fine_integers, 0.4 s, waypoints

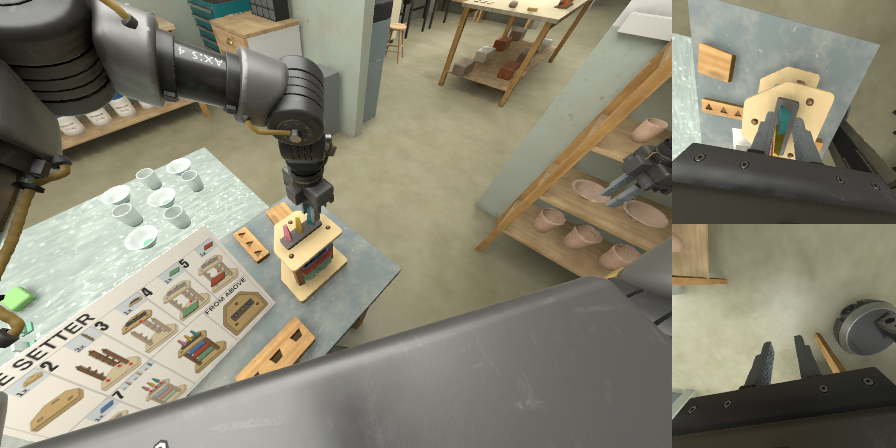R 323 -820 234, 1 1 -100, -85 53 0, 30. L 467 -46 241, 3 3 -100, -86 -50 -4, 26. Base. Camera 121 -19 670, 56 -15 -81, -25 -97 0
32301,-81969,23362,-15135,27351,70,2981,46695,-4616,24114,-26898,15449,-268,2589,0,0,0

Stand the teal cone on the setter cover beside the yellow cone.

32288,-81956,23391,-15136,27350,60,2981,45959,-3235,29889,-26895,15448,-262,4989,5,0,2
